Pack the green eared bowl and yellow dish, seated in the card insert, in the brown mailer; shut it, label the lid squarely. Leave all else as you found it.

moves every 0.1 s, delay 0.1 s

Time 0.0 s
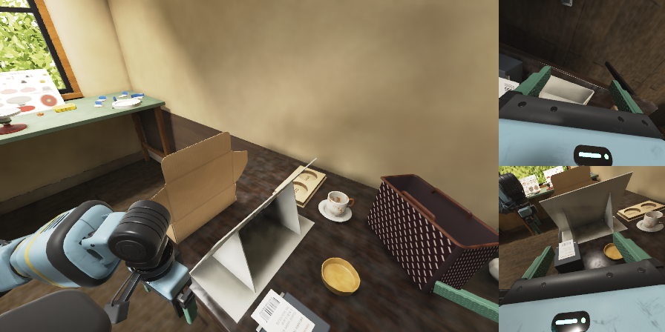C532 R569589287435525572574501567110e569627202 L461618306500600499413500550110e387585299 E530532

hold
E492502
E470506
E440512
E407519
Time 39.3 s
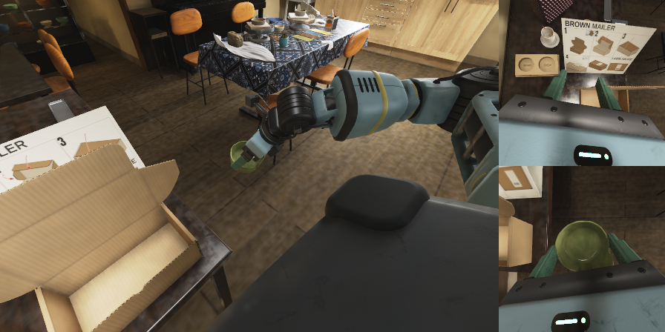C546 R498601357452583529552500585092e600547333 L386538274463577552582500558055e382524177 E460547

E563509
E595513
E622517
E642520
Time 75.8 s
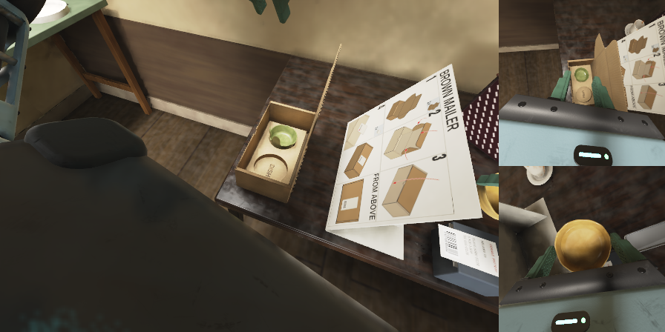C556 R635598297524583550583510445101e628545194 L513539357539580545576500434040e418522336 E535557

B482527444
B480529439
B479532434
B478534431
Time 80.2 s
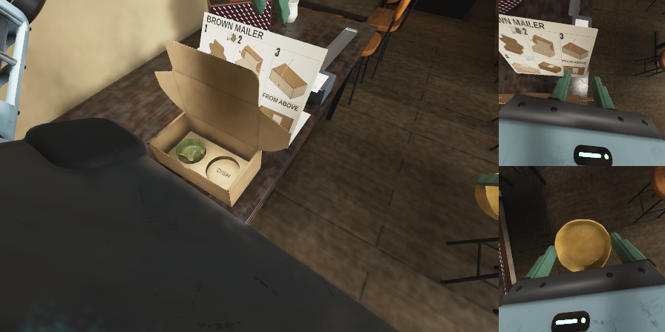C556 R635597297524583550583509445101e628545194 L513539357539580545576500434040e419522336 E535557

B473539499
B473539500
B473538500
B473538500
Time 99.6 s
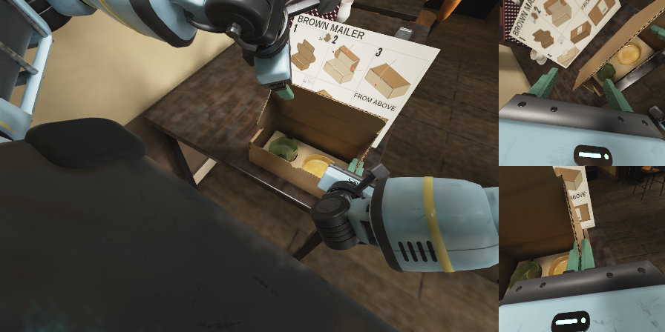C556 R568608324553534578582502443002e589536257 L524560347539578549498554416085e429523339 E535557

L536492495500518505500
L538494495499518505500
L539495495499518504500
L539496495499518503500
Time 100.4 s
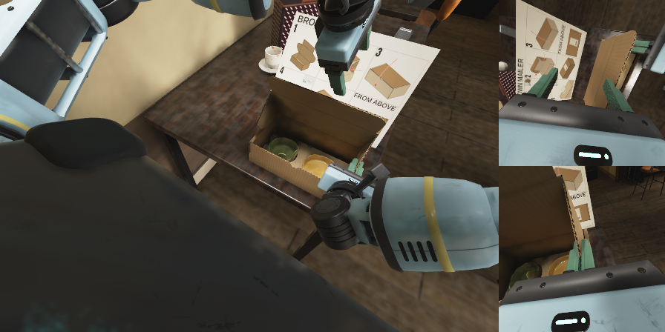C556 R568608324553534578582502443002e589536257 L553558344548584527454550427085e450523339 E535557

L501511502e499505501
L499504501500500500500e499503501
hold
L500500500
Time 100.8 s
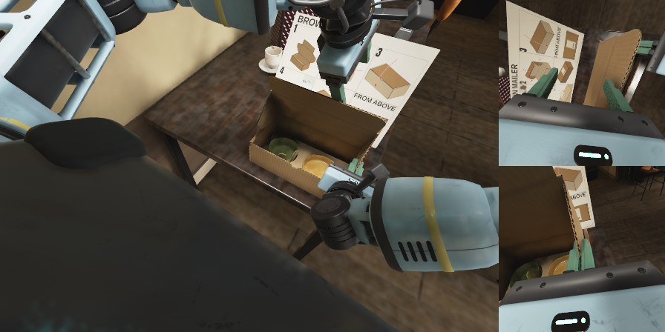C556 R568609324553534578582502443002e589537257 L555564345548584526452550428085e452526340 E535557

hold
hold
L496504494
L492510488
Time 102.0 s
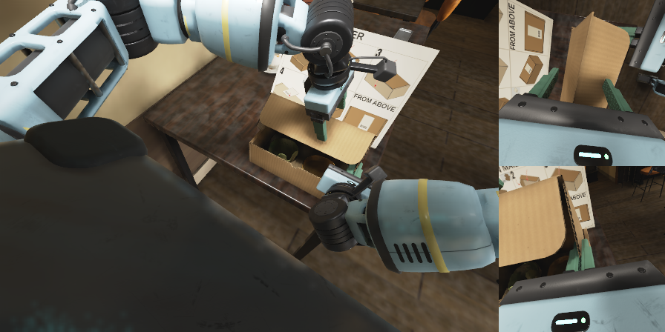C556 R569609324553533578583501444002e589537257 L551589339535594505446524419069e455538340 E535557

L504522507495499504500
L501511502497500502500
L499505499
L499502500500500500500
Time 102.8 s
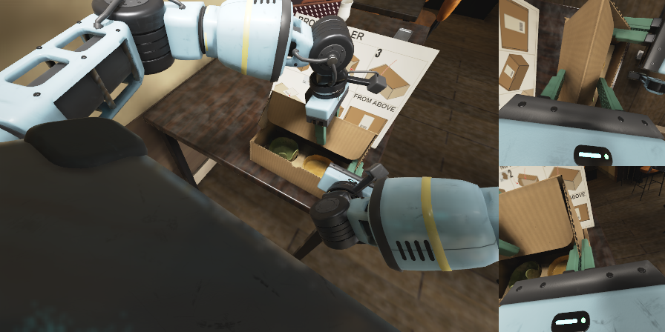C556 R569609324553534577582501443002e589537257 L552597341530595498446516418060e458541340 E535557

hold
hold
R500499500502500499523
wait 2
R499501499500500500500
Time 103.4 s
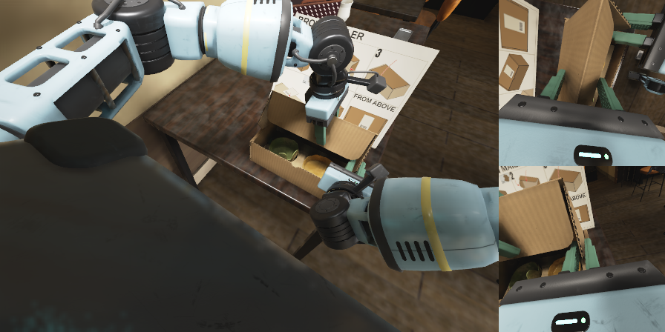C556 R569609324554533578582501443025e589537257 L552597341530595498446516417060e458541340 E535557

hold
hold
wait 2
R497498496
R491495487
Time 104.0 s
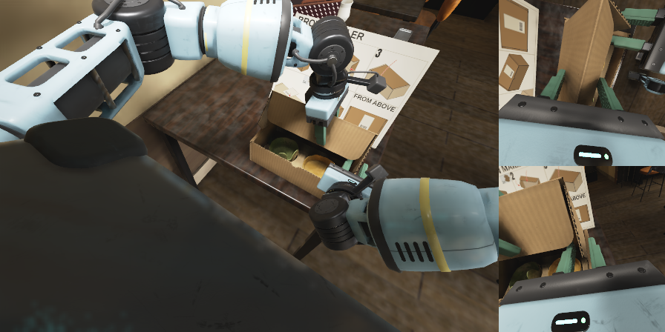C556 R569609323554533578582501443025e589537257 L552597341530595498446516417060e458541340 E535557

R484490476
R477486467e497495502
R486482465497499501525e506485496 L499504499502500500500
R508478472491496504500e525466480 L497507497505500498500
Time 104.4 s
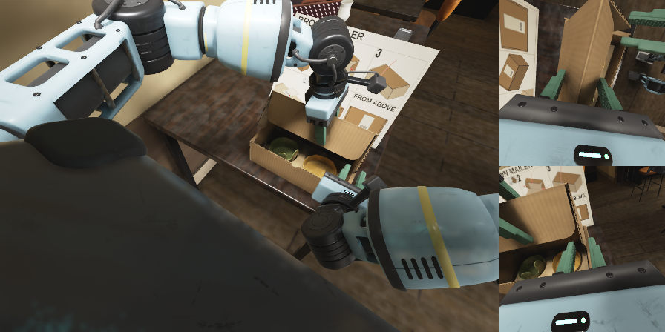C556 R561604312553534578583501444025e589533256 L552596341531595498446516418060e458541340 E535557

R527475478487494507500e540453462 L496511494508500495500e496501501
R533474480485493508500e543451449 L495514492511500493500
R534474480484493508500e542456439 L494516491513500491500
R533474480484493508500e541471431 L494516491513500490500
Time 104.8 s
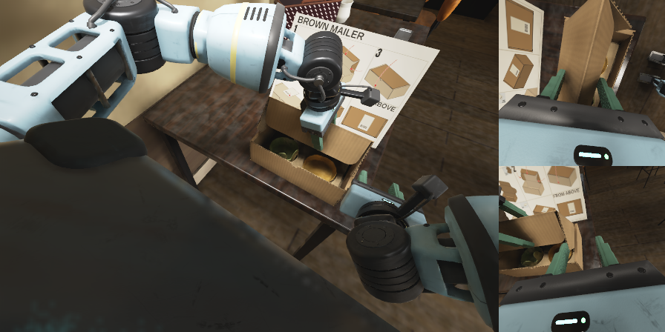C556 R571592302541553574588499452050e607513236 L550600338539591512448533421061e452542341 E535557

R529476483487494507500e538489433 L495516491512500491500
R523482487490495505500e527499447 L495517490511500492500
R514489492493497503500e515501468 L495516490505501496500
R506495497e506500487 L495514491495501503500
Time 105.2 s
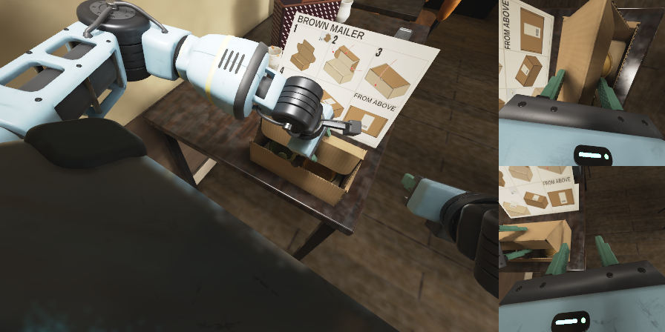C556 R582583295530568567591500460050e619511213 L548607335549582528454553429061e448547341 E535557

Re501500498 L493511492488500508534
R501501500500500500500 L489509492485500510500
L485509492487500509500
L482510492492500506500
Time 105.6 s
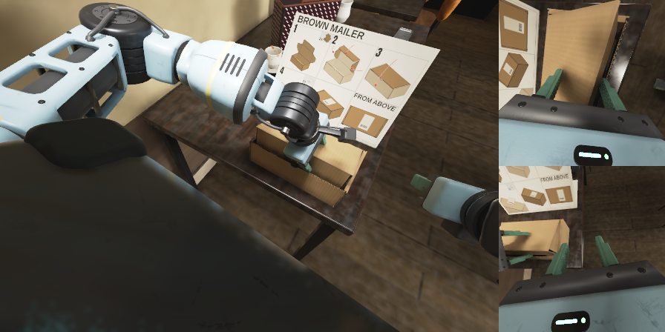C556 R583582294529570566592500460050e619511212 L545610332541590515449536422083e448546341 E535557

L485514493
L490517494500500501500
L495517495502500499500e500507499
L497516496e501506499
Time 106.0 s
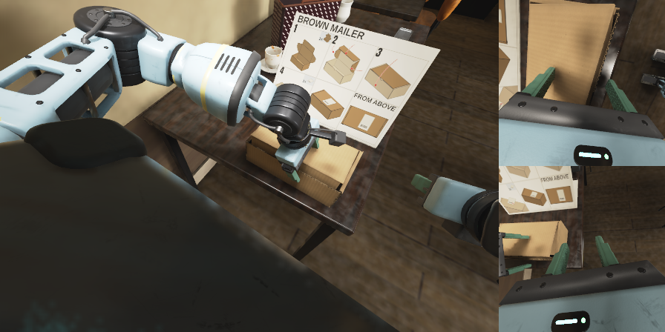C556 R583582294529569566592500460050e619511212 L540615329539591512448533422096e445548341 E535557

L498513497500500500500e501507499
L498510497e502506499
L499507498e500502500
hold
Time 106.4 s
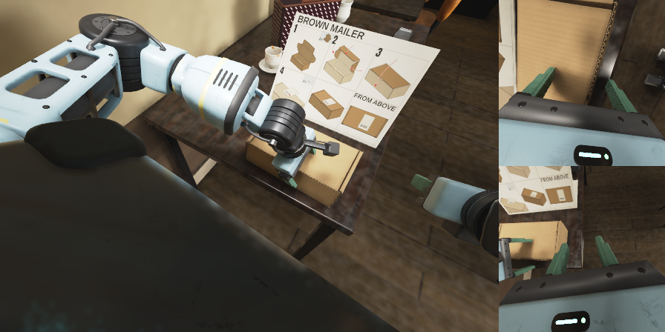C556 R583582294529569566592500460050e619511212 L540619329541590514448535422096e445550341 E535557

hold
hold
hold
R510501502497499502540e505504490 L499496498
R522502503494497503540e510509479 L498485499498499501464
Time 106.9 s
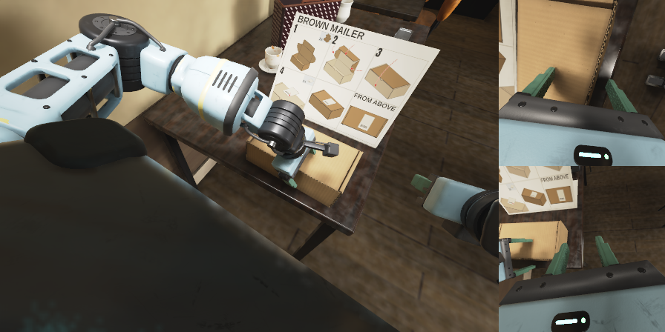C556 R584583295528570566592500461050e620511211 L540619329541590514448536422096e445549341 E535557

R535503500492495504540e514515468 L497469502499497499500
R544504495492494504530e513515463 L492461505498493498500
R547504487494493502500e512517457 L485467508497488496500
R545505478496492499500e510520453 L480479511496485495500
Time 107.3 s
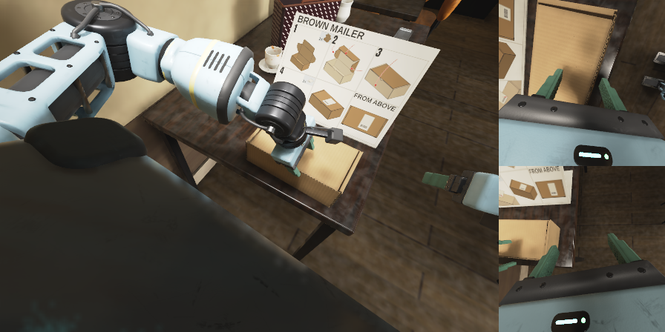C556 R600584294520578559595501467100e626518195 L537606330541590515455534418060e439543341 E535557

R540505470499492496500 L478486512496483494500
R535505465502492494500 L478489512496483494500
R530505461504492492500e498529439 L478490512496483494500
R527506459505493490500e492530439 L477489513496482494500
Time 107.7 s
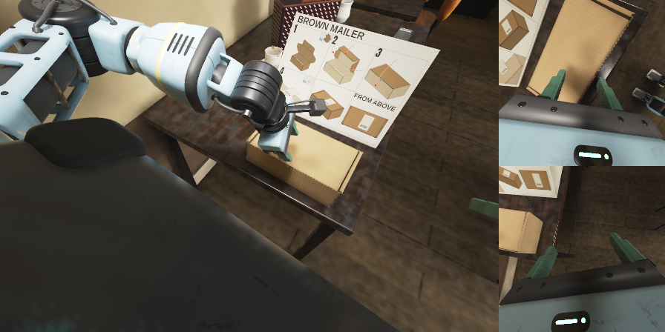C556 R615586283517577561597496477100e627525178 L528601334545587519477532408060e429543340 E535557

R520505466504494491500 L478489512496483494500
R513503475504496494500 L477490512496483494500
R506501488502498497500 L477490513496482494500
R502501496 L477490513496482494500
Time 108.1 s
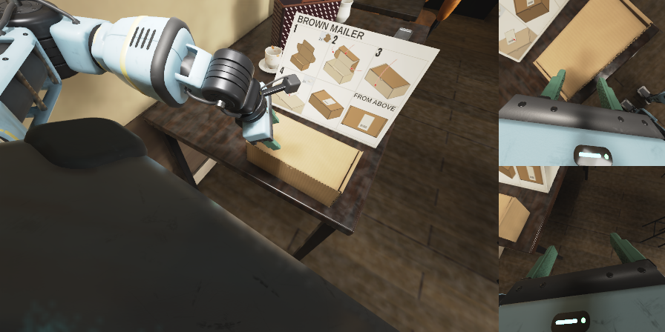C556 R624587268521570568598485485100e623535156 L518596339547584526505527404060e416543337 E535557

L477491513496483494500
L477491513496483494500e475496489
L477490512496483494500e477494489
L477489512496483494500
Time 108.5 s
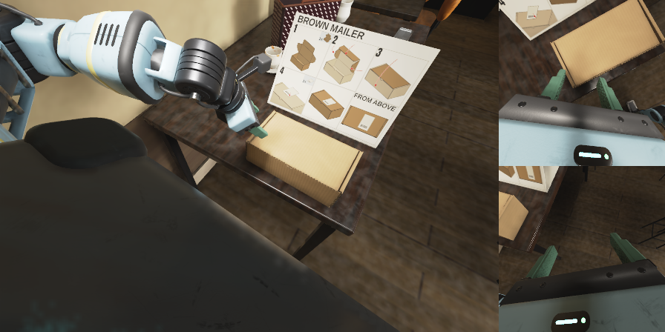C556 R625588267521570568598484486100e623536154 L507591346547582534535518408060e403541331 E535557

L476490512496483494500
L476489513496482494500
L477491512496483494500
L478491512497484495500
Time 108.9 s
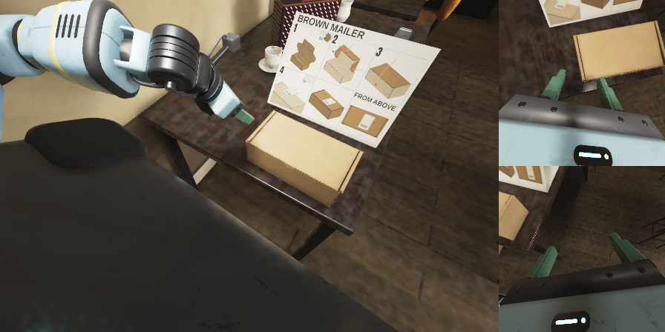C556 R625587267521570568598484486100e623535154 L498587350545580540557509418060e395540327 E535557

L481492510497486496500
L486494507498490497500
L493497504499495498500
hold
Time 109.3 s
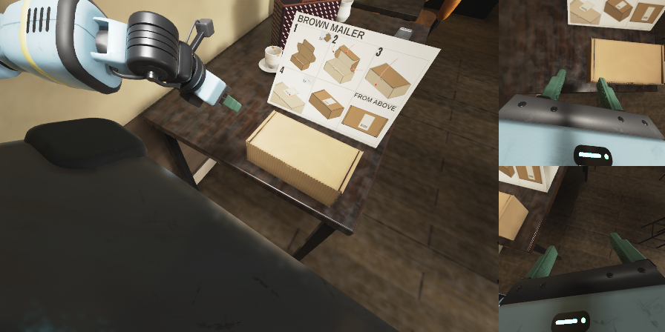C556 R625587267521570568598484486100e623535154 L490583354542579545572501431060e389540322 E535557

hold
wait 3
B500499501
B500497503
B501494506
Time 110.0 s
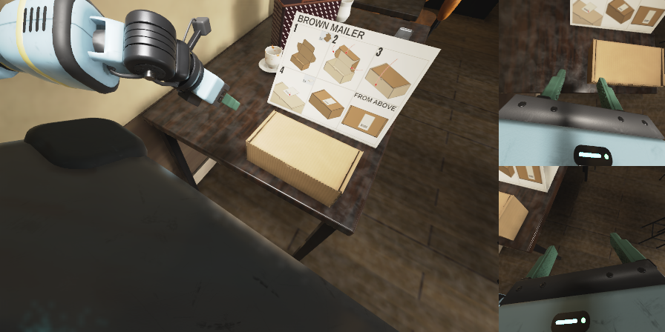C556 R625587267521570568598484486100e623535154 L489583355542579545573500432060e389540321 E535557

B501492508
B501490510
B501488513
B501486515
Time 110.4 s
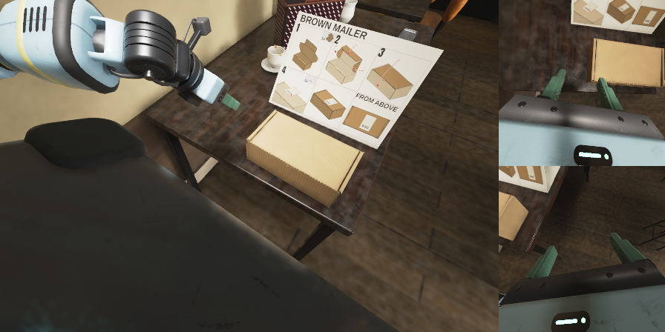C556 R625587267521570568598484486100e624535155 L489583355542579545573500432060e389540321 E535557

B502484517
B502482519
B502480521
B502478523
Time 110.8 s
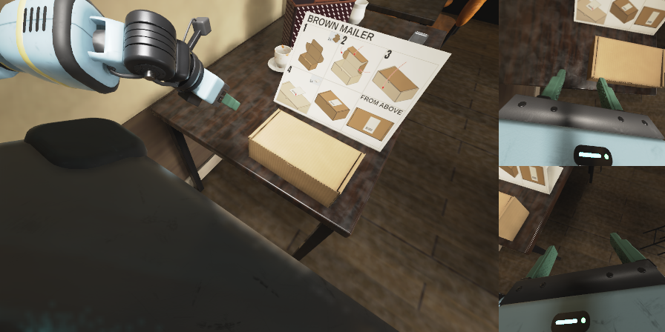C556 R625587267521570568598484486100e624535155 L489583355542579545573500432060e389540320 E535557

B502476525
B503474527
B503472529
B503471531
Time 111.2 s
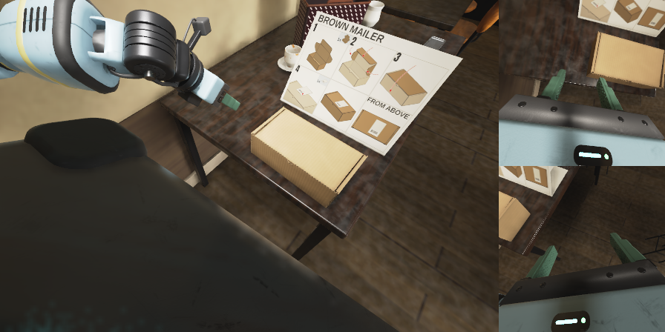C556 R625587267521570568598484486100e625535155 L489583355542579545573500432060e389540320 E535557

B503469533
B504468534
B504467535
B504466536
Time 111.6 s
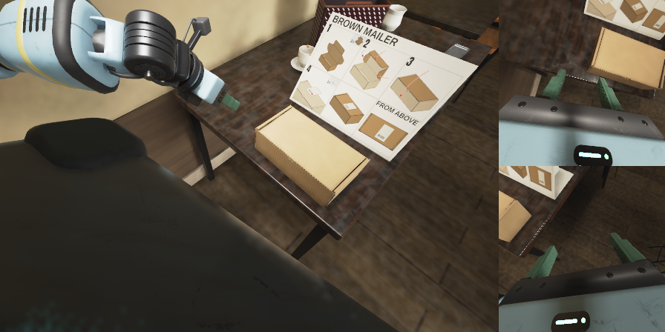C556 R625587267521570568598484486100e625535155 L489583355542579545573500432060e389540320 E535557

B504464538
B504463539
B505462540
B505462540
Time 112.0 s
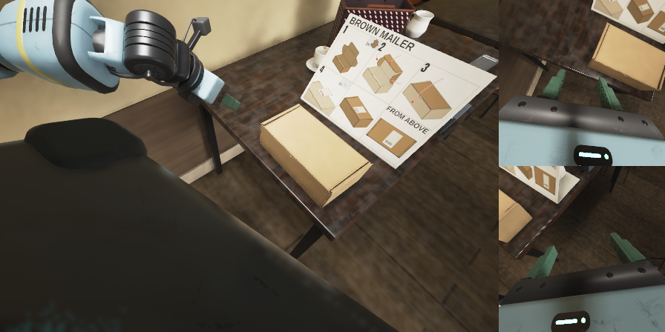C556 R625587267521570568598484486100e623535154 L489583355542579545573500432060e389540322 E535557

B505461541
B504461541
B504461542
B505460542
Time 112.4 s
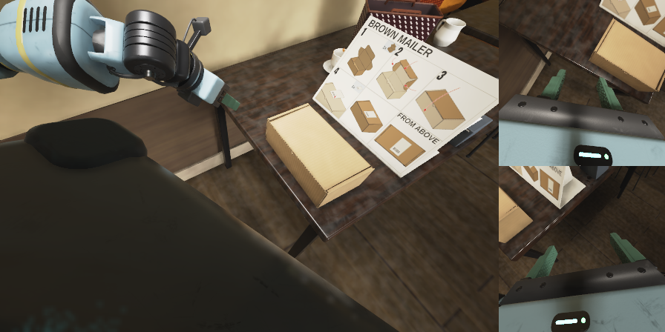C556 R625587267521570568598484486100e626535155 L489583355542579545573500432060e389540319 E535557

B505460542
B505460542
B505460543
B505460542
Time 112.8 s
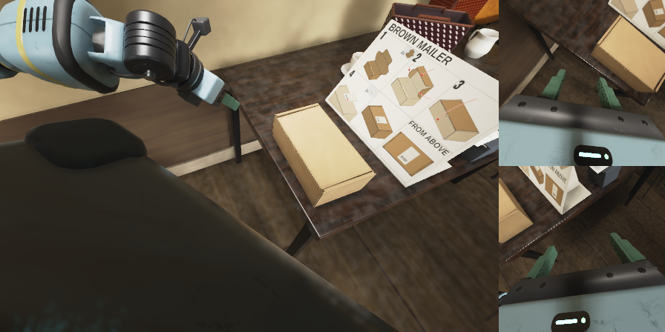C556 R625587267521570568598484486100e623535154 L489583355542579545573500432060e389540322 E535557

B505460542
B505461541
B504462541
B504462540
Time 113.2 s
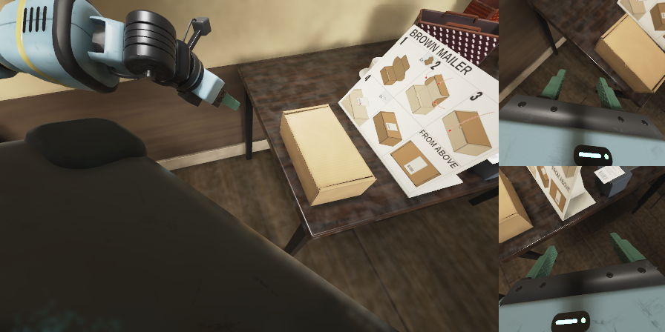C556 R625587267521570568598484486100e625535155 L489583355542579545573500432060e389540319 E535557

B504463539
B504464538
B504465537
B504466535
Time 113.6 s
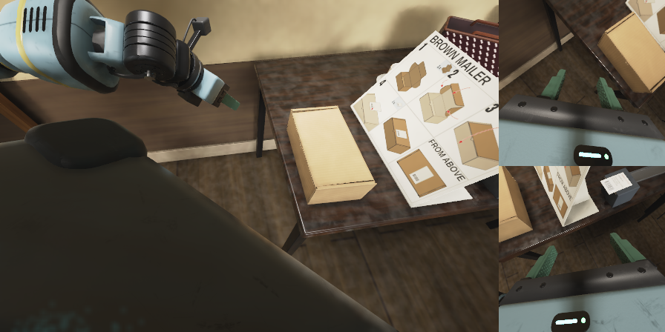C556 R625587267521570568598484486100e625535155 L489583355542579545573500432060e389540320 E535557

B504467534
B504469533
B503470532
B503472530
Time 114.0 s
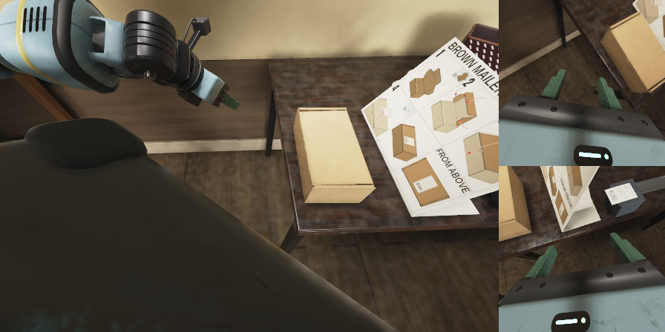C556 R625587267521570568598484486100e625535155 L489583355542579545573500432060e389540320 E535557

B503474528
B503475526
B502477525
B502479523
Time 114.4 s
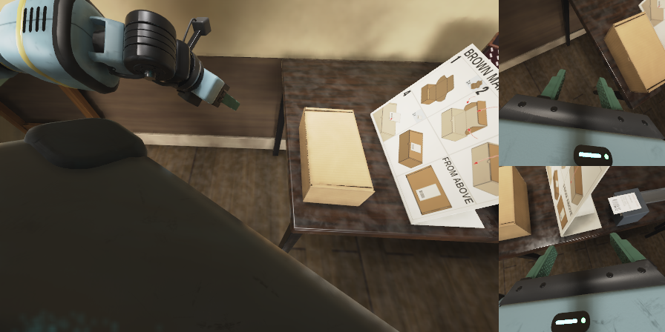C556 R625587267521570568598484486100e623535154 L489583355542579545573500432060e389540322 E535557

B502481520
B502483518
B501485516
B501487514
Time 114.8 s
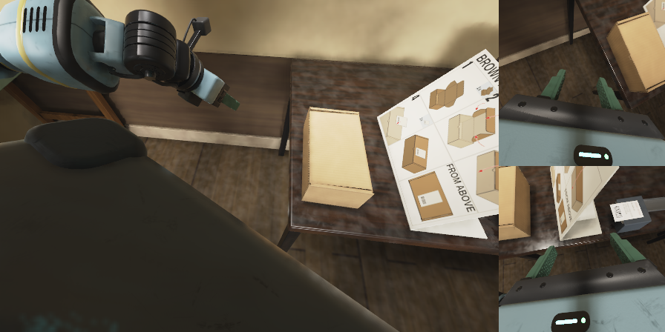C556 R625587267521570568598484486100e624535155 L489583355542579545573500432060e389540321 E535557

B501489511
B501491509
B501493507
B500496505
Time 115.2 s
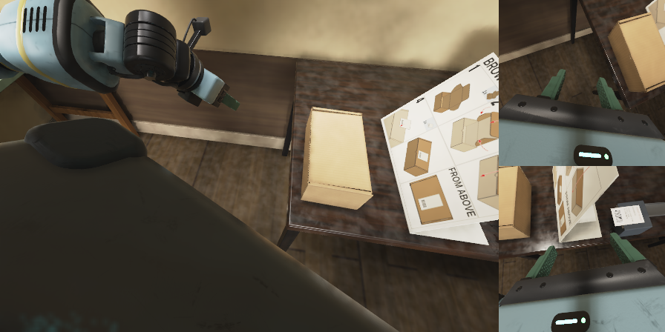C556 R625587267521570568598484486100e623535154 L489583355542579545573500432060e389540322 E535557

B500498502
hold
hold
R509505504500496500500
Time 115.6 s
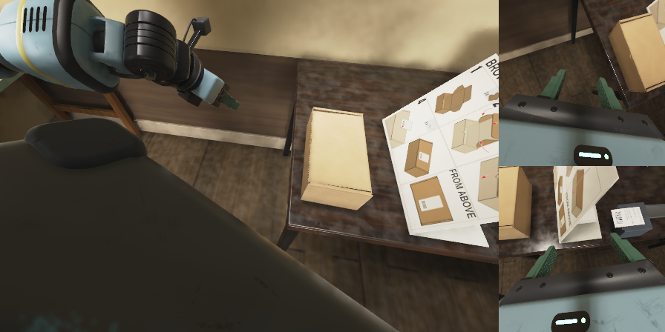C556 R625587267521570568598484486100e623535154 L489583355542579545573500432060e389540322 E535557

R518511507500492499500
R528517511500488498500
R534521514500485498500
R537521515501486496500
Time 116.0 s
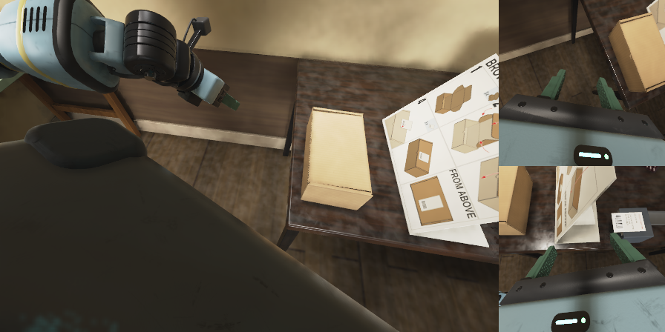C556 R632591270515570570598482497100e624535157 L489583355542579545573500432060e389540322 E535557

R537520514503488494500e506505521
R535520513504491492500e505511519
R532519513505495490500e504513516
R525514510505499489500e503508513
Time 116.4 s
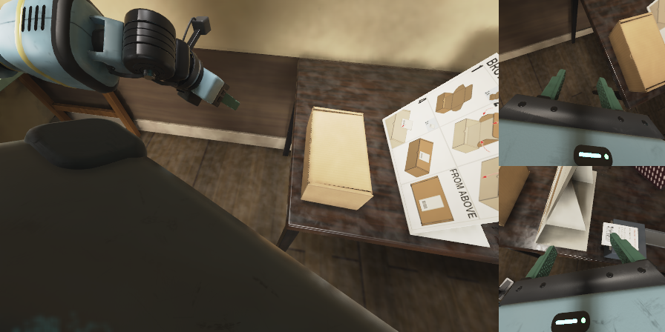C556 R648600276508566574596475513100e626537165 L489583355542579545573500432060e389540322 E535557

R517510506504502490500e502505509
R509505504503503491500e500507501
R504504502503504493500
R503502501503505494500
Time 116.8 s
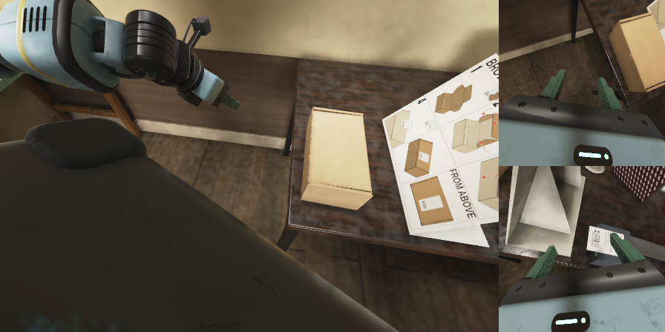C556 R656605279519560578591459509100e627542169 L489583355542579545573500432060e389540322 E535557

R502501501502506493500
R501501501502507492500
R501500500503507493500
R500499499503507493500
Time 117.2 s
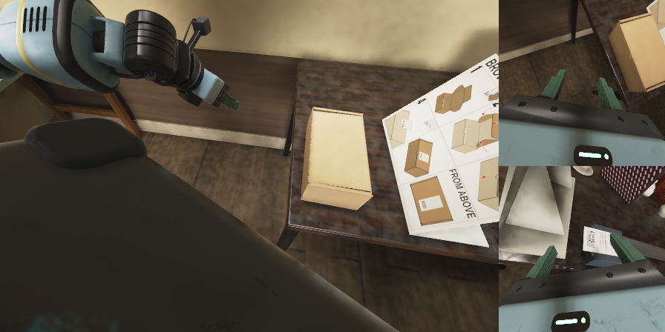C556 R657606280530555578587451501100e626547167 L489583355542579545573500432060e389540322 E535557

R499498499502506494500
R499499500501505496500e498511499
R498499502501504497500e496519498
R498500501501503497500e493527495
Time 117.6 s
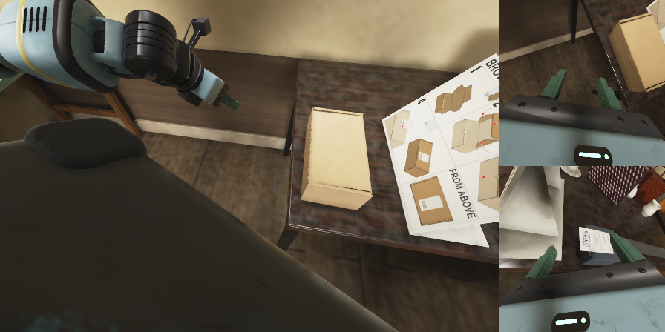C556 R657605279542550576582444492100e626552166 L489583355542579545573500432060e389540322 E535557

R498500500501503497500e491530494
R500499498501504497500e490530494
R500499498
R501500498500501499500e496508498
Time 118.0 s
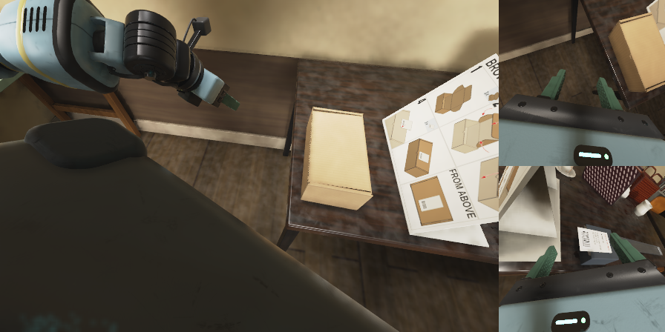C556 R656605279548547574579440487100e621565163 L489583355542579545573500432060e389540322 E535557

hold
hold
hold
hold
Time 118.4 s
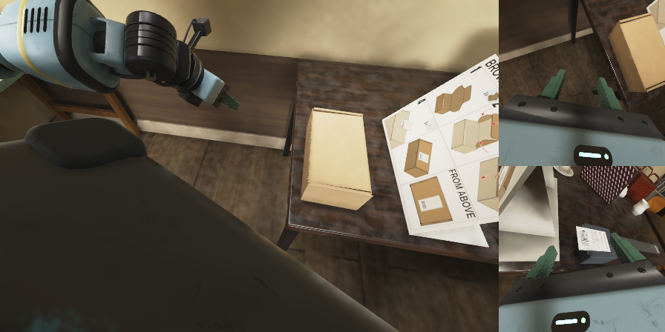C556 R656606279549547574579440487100e621567163 L489583355542579545573500432060e389540322 E535557

R504505505500500500460
R508512511500500500460
R513520517500500500460
R517524520500500500460
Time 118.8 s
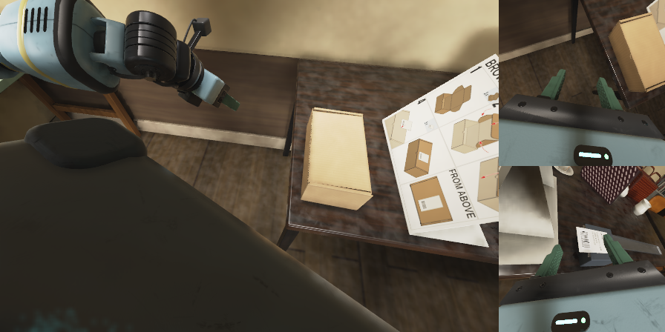C556 R660611283549547574579440486063e621571168 L489583355542579545573500432060e389540322 E535557

R516521520500500500471
R513516517
R510512515
R508509513
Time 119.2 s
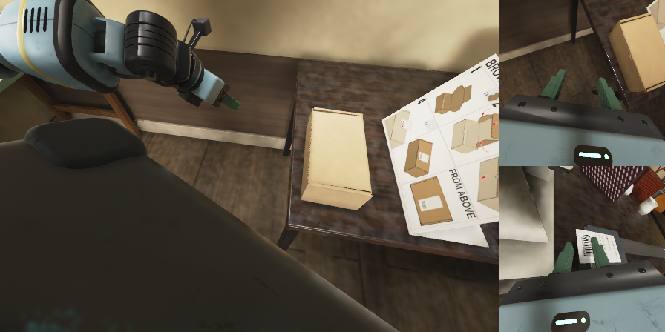C556 R666618291549547574579440486034e620577178 L489583355542579545573500432060e389540322 E535557

R506506510
R505504507
R503502504
hold
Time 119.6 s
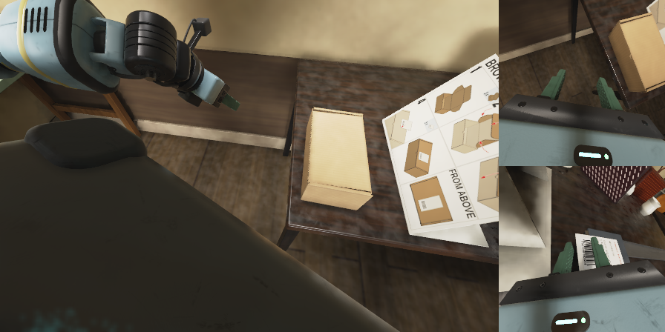C556 R668620294549547574579440486034e619578182 L489583355542579545573500432060e389540322 E535557

hold
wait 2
R503495499
R506490499500501500466
R508487499
